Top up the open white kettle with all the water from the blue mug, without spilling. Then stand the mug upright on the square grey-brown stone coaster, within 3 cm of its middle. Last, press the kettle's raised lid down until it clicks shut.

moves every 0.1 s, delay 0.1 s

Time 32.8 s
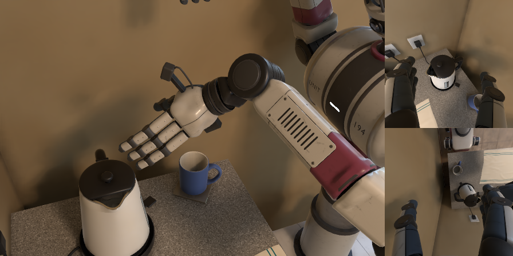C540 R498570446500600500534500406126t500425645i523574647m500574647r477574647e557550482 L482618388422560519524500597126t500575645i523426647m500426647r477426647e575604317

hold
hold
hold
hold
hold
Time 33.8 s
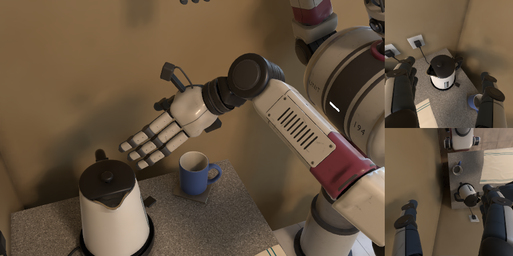C540 R498569446500600500534500406126t500425645i523574647m500574647r477574647e557550482 L482618388423560519524500597126t500576645i523426647m500426647r477426647e575604317

hold
hold
hold
hold
hold
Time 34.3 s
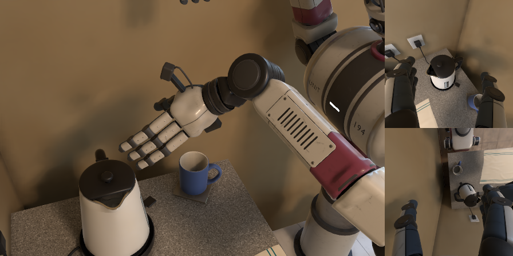C540 R498569446500600500534500406126t500425645i523574647m500574647r477574647e557550482 L482618388423560519524500597126t500576645i523426647m500426647r477426647e575604317

done
